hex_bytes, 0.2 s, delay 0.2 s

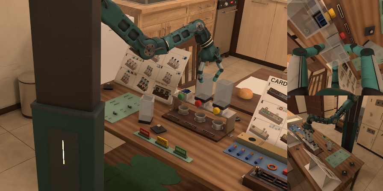R 325 645 1567, 1 100 0, -98 1 17, 60, tips 0 -40 152, 31 18 152, -35 20 152. Base. Camera 883, 2 43 90, 100 -6 0

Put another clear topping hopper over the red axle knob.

80380C7F380080080091C8007F27F482980E8027DE812801800800800
